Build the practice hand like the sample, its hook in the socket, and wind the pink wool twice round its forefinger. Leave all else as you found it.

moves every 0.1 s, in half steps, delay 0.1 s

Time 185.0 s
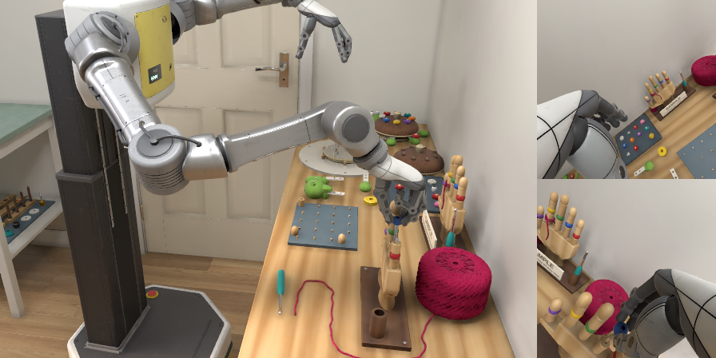C526 R561630468503600502600497502012t516537634i526566635m507564635r489546560e448596464 L534576591500600500402500522104t509510633i525388635m506387635r489387631e518543685

Rt499512496
Rt499512496
Rt499512496
Rt499512496
R496496501t499512496
Rt499508498i499494498m500497499
Rt498507498m500498499
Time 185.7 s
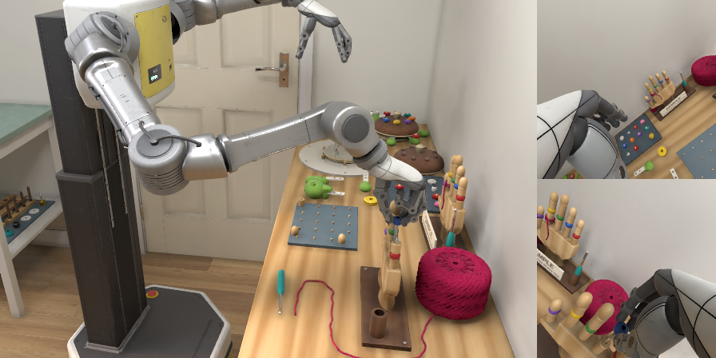C526 R561630468503600502600497502012t516537634i526566635m506564635r489546560e448596464 L534576591500600500402500522104t509510633i525388635m506387635r489387631e518543685

Rt498507498
Rt498508497i499495498
Rt498508498
R499512503t498508498i499495499
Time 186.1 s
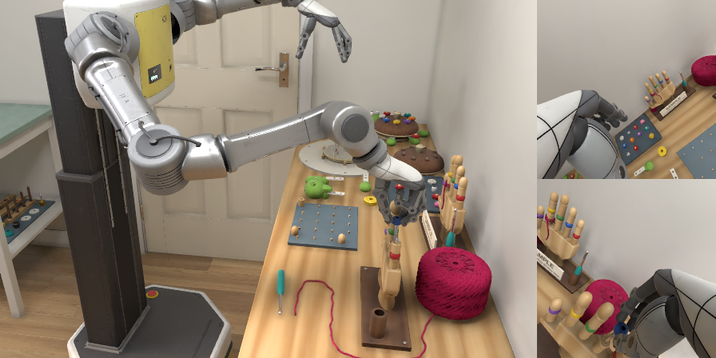C526 R561630468503600502600497502012t516536634i526566635m506564635r489546560e448596463 L534576591500600500402500522104t509510633i525388635m506387635r489387631e518543685

R498532501t498508498
R496542501t498508498
R496542501t498507498
R498530501t499503499i500498499m500499500
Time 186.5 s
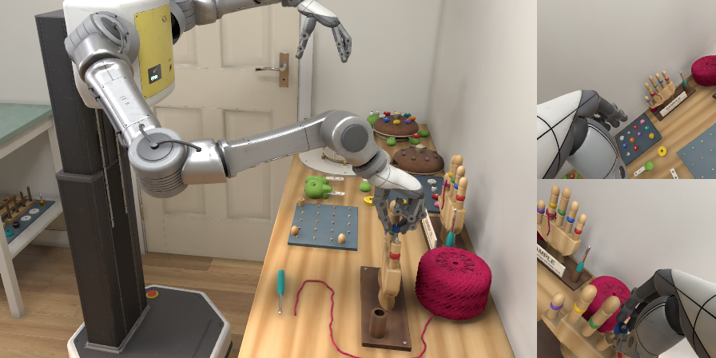C526 R561635468503600502600497502013t516536634i526566635m506564635r489546560e447599465 L534576591500600500402500522104t509510633i525388635m506387635r489387631e518543685

R498514501t500499500i500500499m500501500
Ri500501500
Rt500499500m500501500
Rt500499500i500501500m500501500
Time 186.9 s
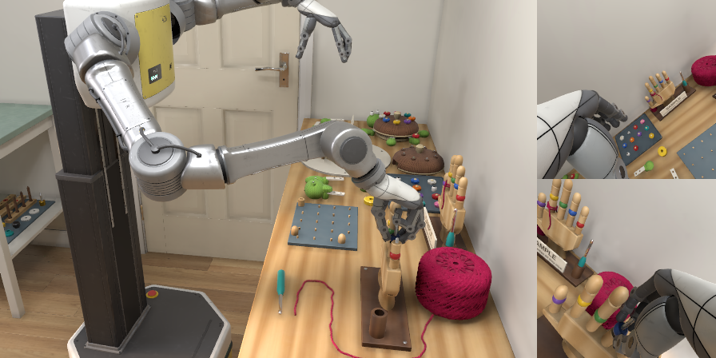C526 R561640468503600502600497502015t516535634i526567635m506565635r489546560e447601465 L534576591500600500402500522104t509510633i525388635m506387635r489387631e518543685

R499498503t500498500i500502500m500502500
hold
Rm500502500r500499501
R497480503t500499500i499500500m500502500r500498505
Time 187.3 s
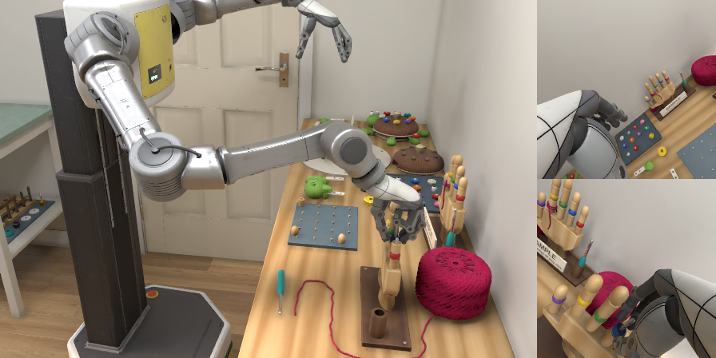C526 R561640468503600502600497502019t516533634i526570635m506567635r489546560e447601465 L534576591500600500402500522104t509510633i525388635m506387635r489387631e518543685

R497456503m500502500r500497507
R493428503r500498507
R483408505500496500500r500500506
R459412516498488501500i501500500
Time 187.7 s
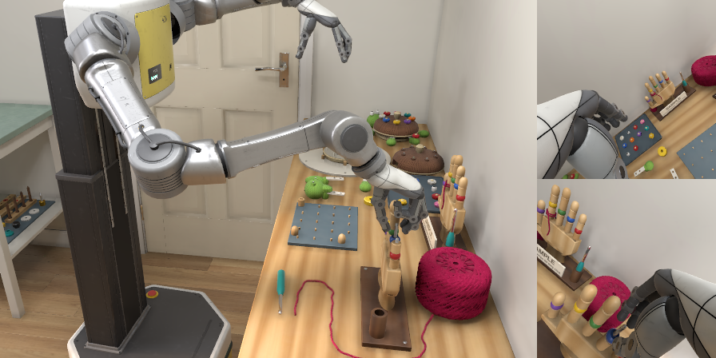C526 R561632468503600502600497502021t516532634i525570635m506569635r489543567e447598464 L534576591500600500402500522104t509510633i525388635m506387635r489387631e518543685

R433438531498480501500
R427476555501474502500r500500501e453492474
R441510579501472502500e470508488
R461532597499474503500
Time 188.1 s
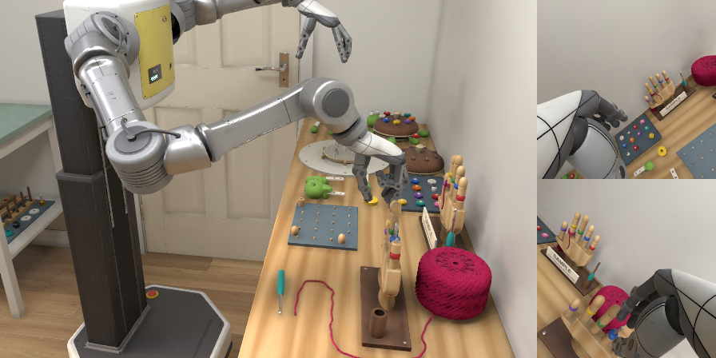C526 R550619474503600501599497514021t516532634i526570635m506569635r489544571e439593457 L533576591500600500402500522104t509510633i525388635m506387635r489387631e518543685

R472542604499474503500
R477542604501474502500
R475544605501474502500
R472542604501476502500
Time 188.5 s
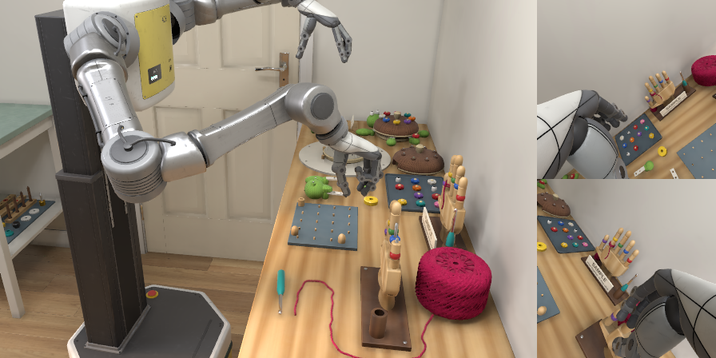C526 R543627494502600501595498533021t516532634i526570635m506569635r489544571e437598459 L534577591500600500402500522104t509510633i525388635m506387635r489387631e518543685

R474540601500476500500
R475540600500476500500
R475542600500476500500
R476542602501476502500
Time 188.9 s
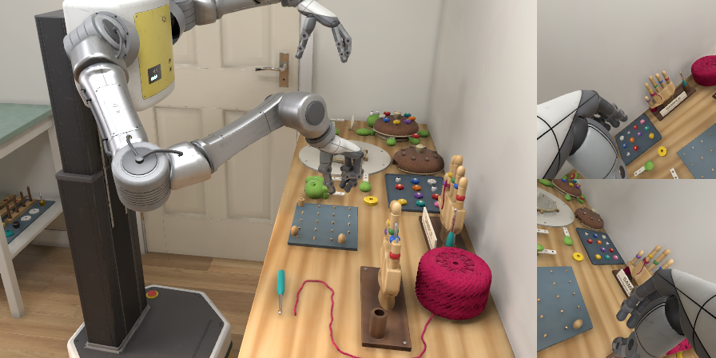C526 R538636515502600500587498549021t516532634i526570635m506569635r489544571e439606464 L533576591500600500402500522104t509510633i525388635m506387635r489387631e518543684

R475542600501474502500
R475540600500474500500
R474542601500476500500
R474542601500476500500
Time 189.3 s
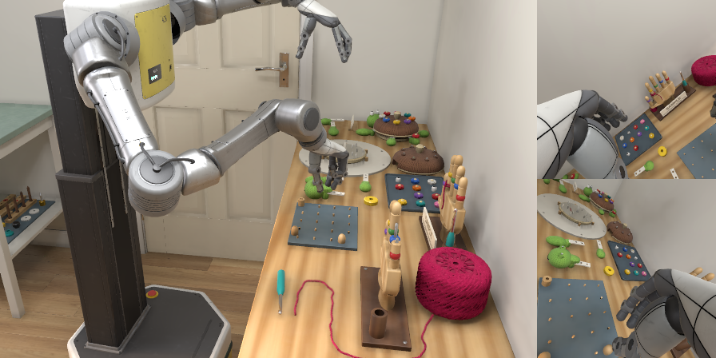C526 R533645536501600500577499564021t516532634i526570635m506569635r489544571e443612471 L534576591500600500402500522104t509510633i525388635m506387635r489387631e518543684

R475542600500476500500
R475540600500476500500
R475542600498476501500
R477542598498476501500
